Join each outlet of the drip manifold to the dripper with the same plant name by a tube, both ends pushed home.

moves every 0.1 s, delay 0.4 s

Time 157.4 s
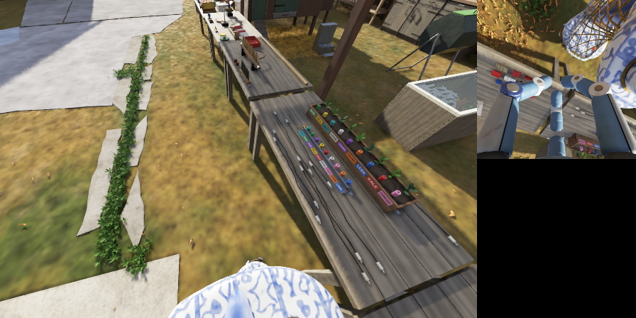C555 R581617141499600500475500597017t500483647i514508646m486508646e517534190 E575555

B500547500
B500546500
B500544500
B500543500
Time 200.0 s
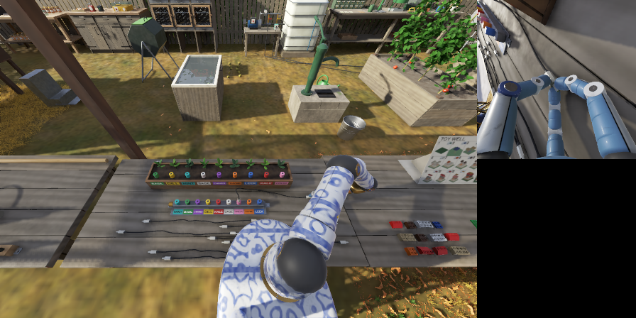C551 R604702344422563503563578498008t500481647i508501643m492501643e590611328 E500551

hold
hold
hold
Ri493499497m507499497
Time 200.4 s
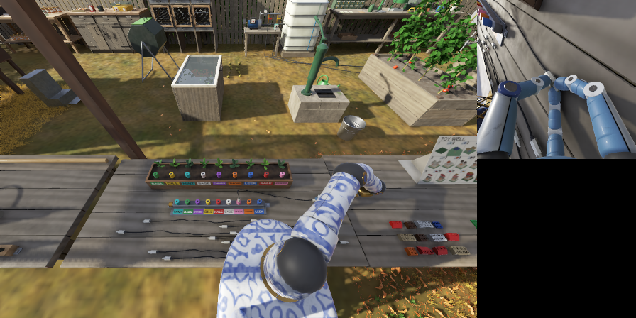C551 R611704341422563503563578498008t500481647i508501643m492501643e596615323 E500551

Ri499500500m501500500
Rt500499500i501500500m499500500
Rt500498500i501501500m499501500
R500500500t500497500i501501499m498501499
Rt500497500i501502499m498502499
Rt500499500
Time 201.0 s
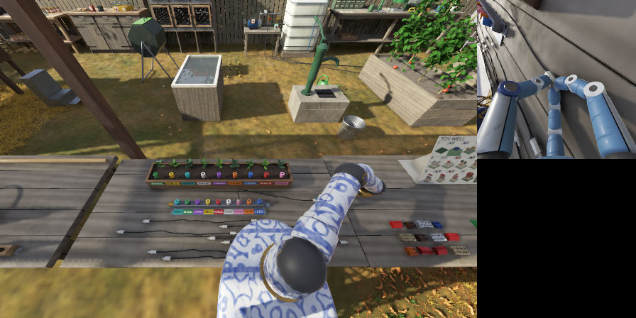C551 R611704341422563503563578498008t500481647i509501644m492501643e596616323 E500551

Rt500501500i501501500m499501500
Ri504504502m497504502
Ri505505503m496505503
Ri505506503m495505503
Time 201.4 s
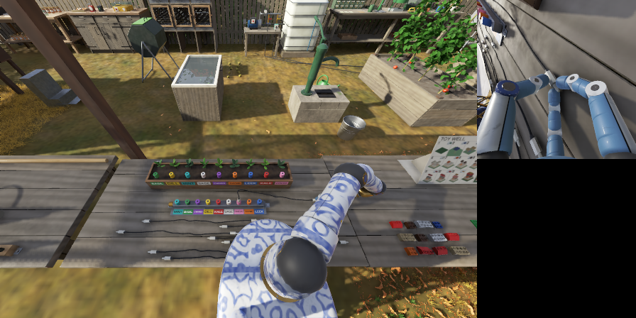C551 R611704341422563503563578498012t500479647i511502644m490502643e596616323 E500551

Rm495506503
Ri504506502m495506503
Ri505506503m494507503
Ri505507503m494507503
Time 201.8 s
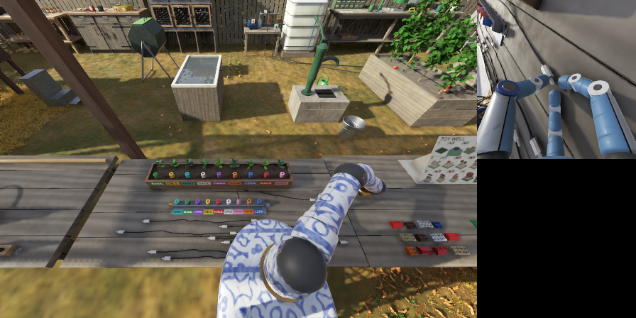C551 R611704341422563503563578498015t500479647i512504644m488504643e596616323 E500551

R500502500i505507503m494508503
Ri506508503m494508503
Rm493509504
Ri506509503m493510504
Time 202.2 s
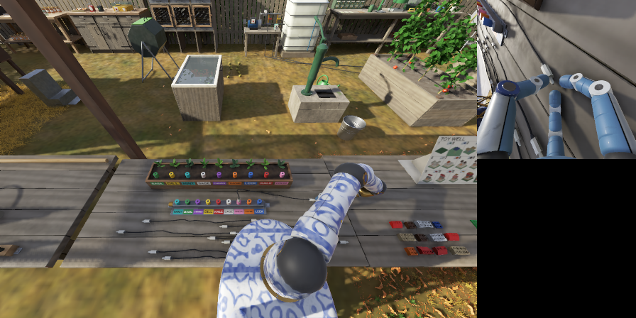C551 R611703341422563503563578498017t500480647i514505645m486505644e596615323 E500551

Ri507509503
Ri507509503m492511504
Ri507510503
Rm492512504
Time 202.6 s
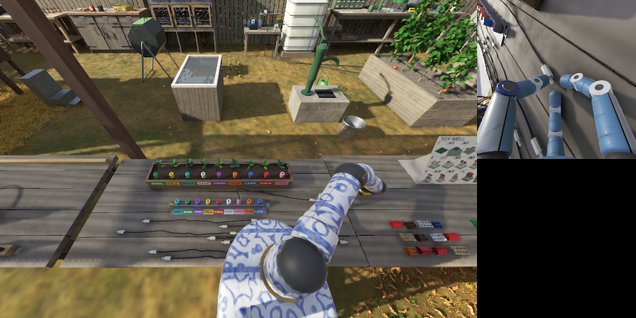C551 R611703341422563503563578498019t500480647i515506645m485506645e596615323 E500551

Rm492512504
Ri507510504m491512504
Ri507511504m491513504
R500497500t500504500i501504503m498505503
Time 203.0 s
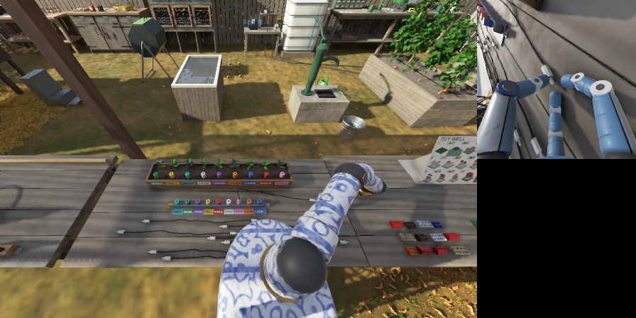C551 R611703341422563503563578498020t500480647i516507645m485506645e596615323 E500551

R500483500t500508497i494499498m506499498
R499470500501495500500t500518491i479488487m522488487
R495465501503484499500t500526484i467480474m533479474
R493470502504474497500t500496503i504502503m496502503e481484514
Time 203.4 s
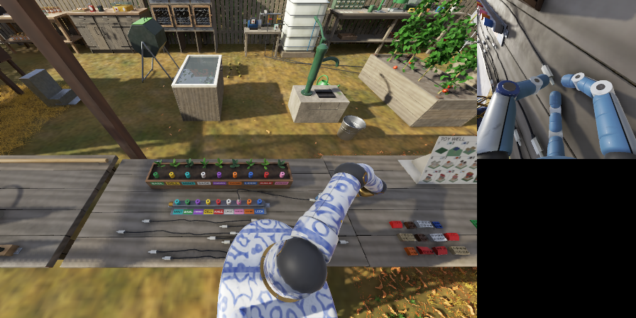C551 R611703341422563503563578498021t500480647i516507645m485507645e596615323 E500551

R492478503505468496500t500493504i506504504m494504504e475489517
R491483503505467496500t500491505i509506506m491506506
R490486503504467496500t500495502i506503503
R490486503504467495500i503502502
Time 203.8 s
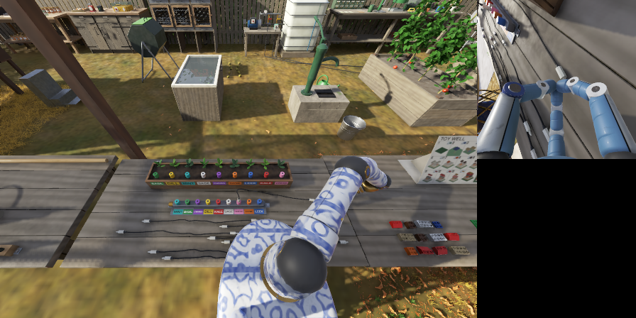C551 R610692341423564497564577506000t500493641i506503640m495503641e593607325 E500551

R490486502503468494500
R490487502502469494500
R490489502501469494500
R489492502500470495500e457486510
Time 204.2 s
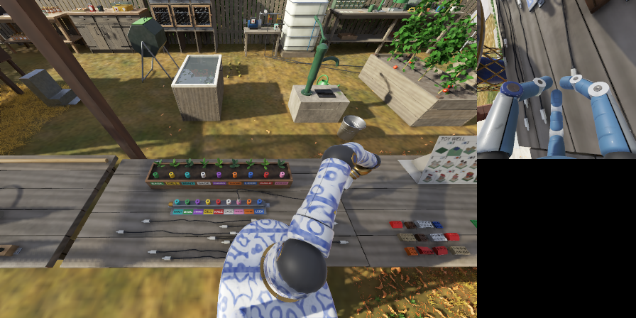C551 R607685341433569471559572537013t500485646i512507645m488507645e582601332 E500551

R489495502500470495500
R489498502499471495500
R489500501499470495500
R488500501499471495500
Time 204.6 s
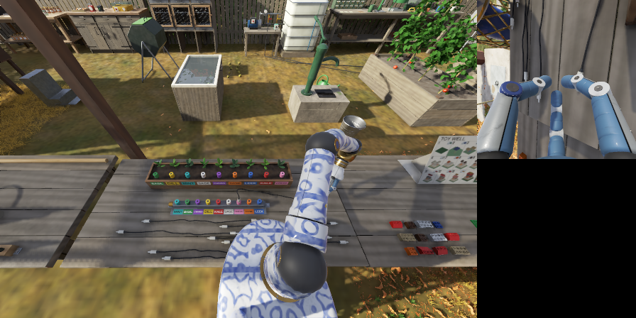C551 R604679341463576447537565567017t500483647i514508647m486508647e566593337 E500551

R488500501499471496500
R489500501498471496500e457490496
R489500500498471496500e457491494
R488500500498472496500e459491491
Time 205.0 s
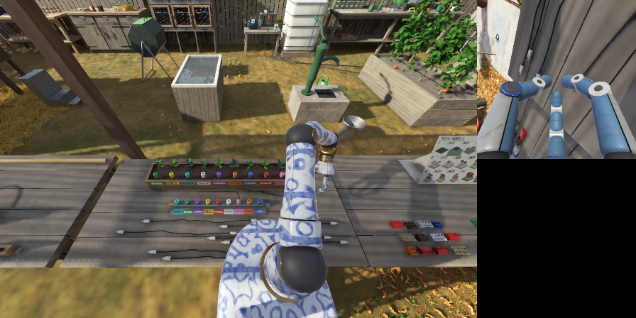C551 R600678341494577437509563577017t500483647i514508647m486508647e548587340 E500551

R489500500498472497500e462490488
R489499500497472497500
R489499499497472498500
R489498499497472499500
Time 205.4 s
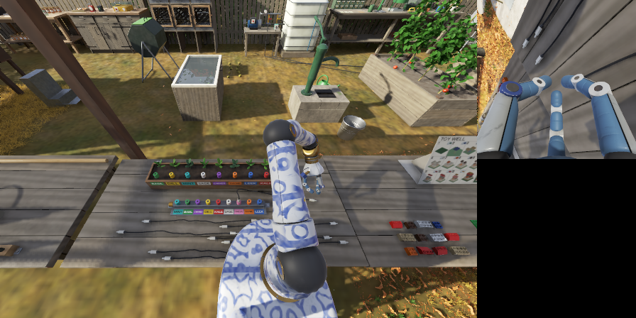C551 R597678342522576439483565574017t500483647i514508647m486508647e530582338 E500551

R489497499497472499500
R489497499497472499500
R488496499497472500500
R490498498497473500500
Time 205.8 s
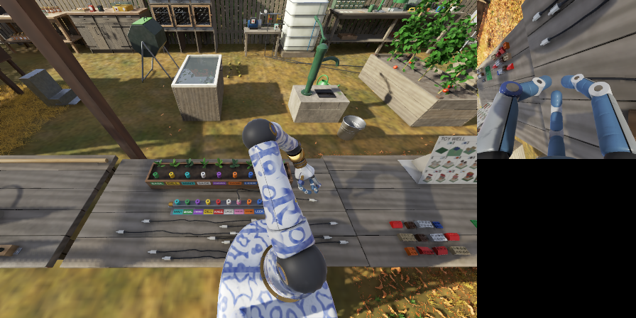C551 R592678342551572454454569556017t500483647i514508647m486508647e514577332 E500551

R493503499497473500500
R497511499498477501500
R502519499499488501500
R506521499499497500500
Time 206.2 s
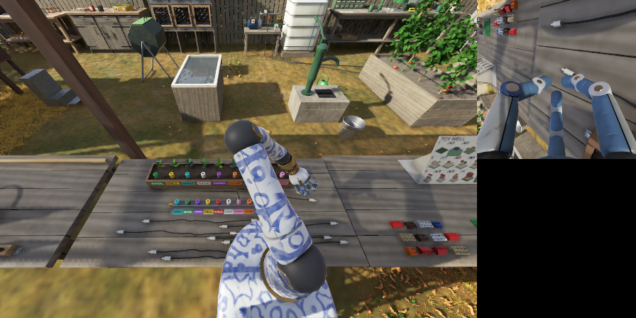C551 R589677342565571473438571533017t500483647i514508647m486508647e503572324 E500551

R504512500
hold
R500500499
hold
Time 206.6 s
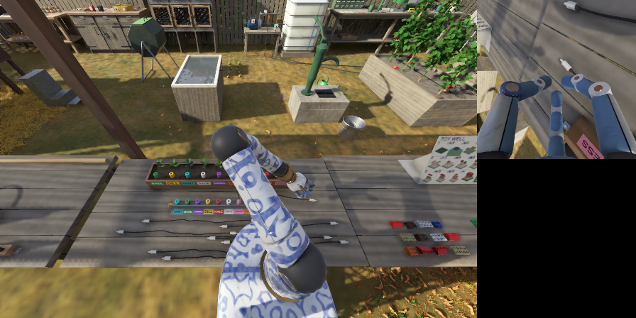C551 R587680342570571495429571506017t500483647i514508647m486508647e496575321 E500551

R503502500
R509508500500502500500
R516516499500505500500
R522522499500506500500
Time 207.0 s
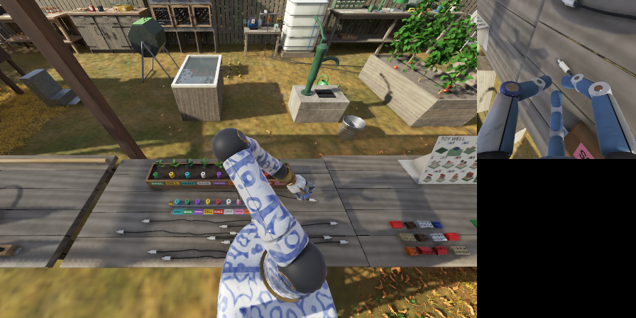C551 R588684342571571495430571506017t500483647i514508647m486508647e495578323 E500551

R524525498500506500500
R521525498500505500500
R515523498501504501500
R508519499
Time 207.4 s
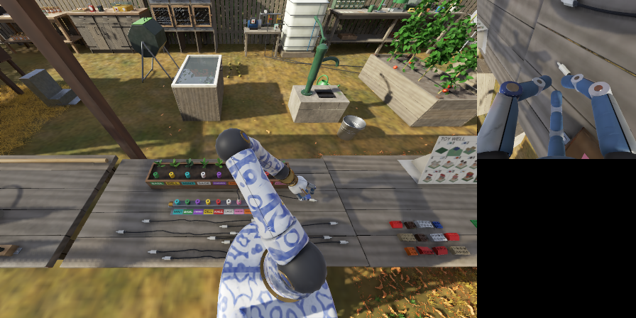C551 R592688342571570492430571508017t500483647i514508647m486508647e498581327 E500551

R504514500500500500500
R501509500
R499505500
R499503500
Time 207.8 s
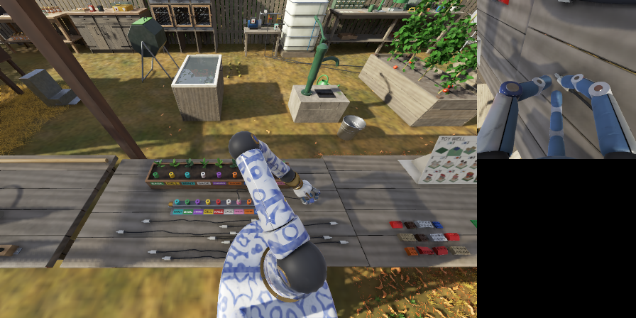C551 R600698341569571487431571513017t500483647i514508647m486508647e506592335 E500551

R500502500
Ri500503501
Ri500504501m500504501
Rt500481500i484493493m515494494
